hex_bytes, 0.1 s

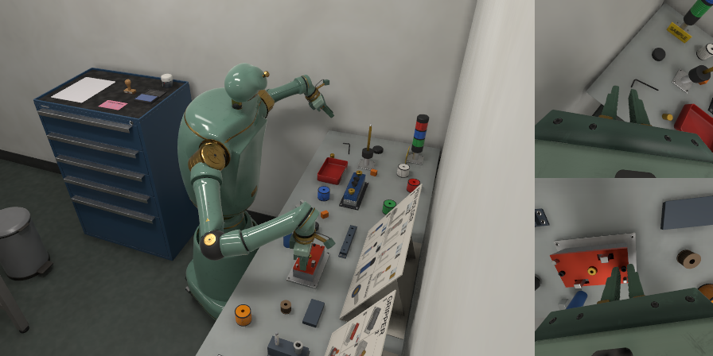R 78 1084 1001, 0 100 1, -26 1 -97, 13. L 265 1007 1889, 65 76 3, 6 -1 -100, 19. Base. Camera 1157, -2 59 81, 100 4 0

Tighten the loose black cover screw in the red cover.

7FE80181C8037F96AAE0A800800800800800800D48800800800
